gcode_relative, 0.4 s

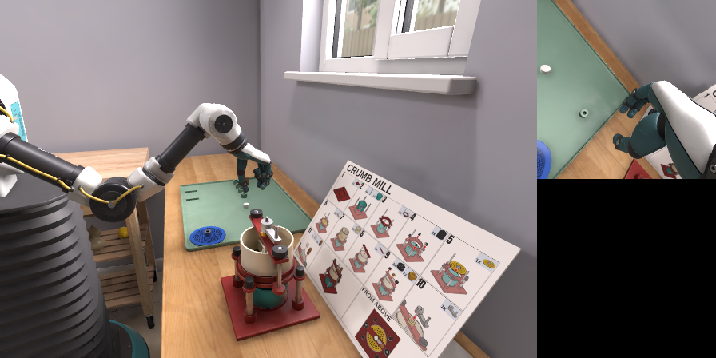R 627 -313 178, 0 -2 -100, 99 12 0, 34, tips 15 22 124, 24 71 125, 6 72 125, -10 40 66, -21 39 59. Base. Camera 298 -992 490, 45 82 -36, 88 -48 1

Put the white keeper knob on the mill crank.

G91 G1 X30.4 Y84.8 Z-29.2 A0.8 B0.1 C9.2 S34.0
